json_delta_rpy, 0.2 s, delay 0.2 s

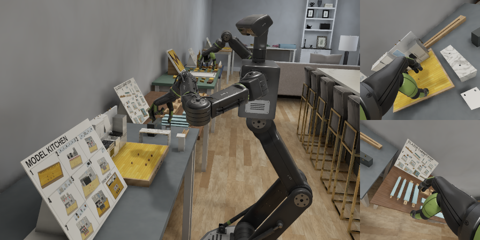R 301 -499 318, 1 -1 -100, 98 -17 1, 67, tips 15 5 125, 24 88 126, 6 88 125, -10 40 66, -22 39 59. L 447 166 152, 4 1 -100, -100 -4 -4, 56, tips 15 -11 125, 24 -82 126, 6 -82 125, -10 -40 66, -21 -39 60. Base. Camera 131 1687 598, 14 -95 -28, -99 -16 4

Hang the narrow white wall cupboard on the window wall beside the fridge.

{"right": {"grip": 0.71}, "left": {"position": {"x": -27.3, "y": -32.3, "z": -20.0}, "rotation": {"roll": -0.2, "pitch": 0.1, "yaw": 0.1}, "grip": 0.59}}
